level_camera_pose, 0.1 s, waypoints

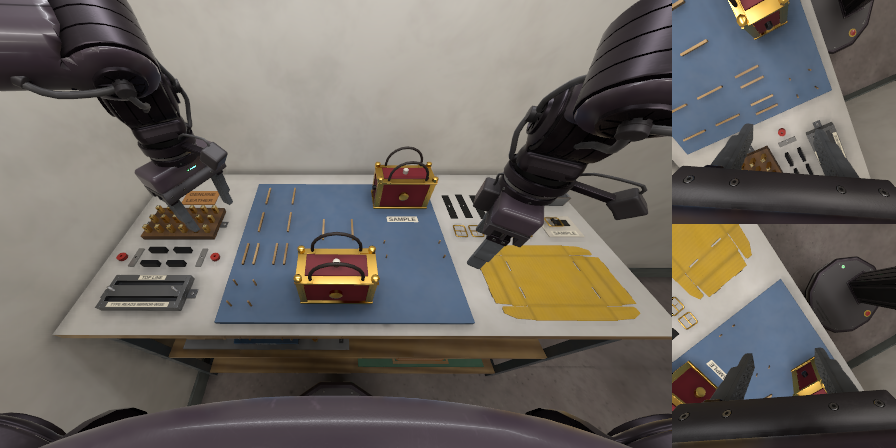R 244 324 228, 0 100 0, -51 0 -86, 70. L -239 324 304, 0 100 -1, -51 -1 -86, 70. Base. Head 0 50. Camera 587, 0 77 64, 100 0 0
R561581307500600500449500414070 L440581326500600499449499414070 B500500500 E500500

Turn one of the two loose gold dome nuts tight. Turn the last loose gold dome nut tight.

done
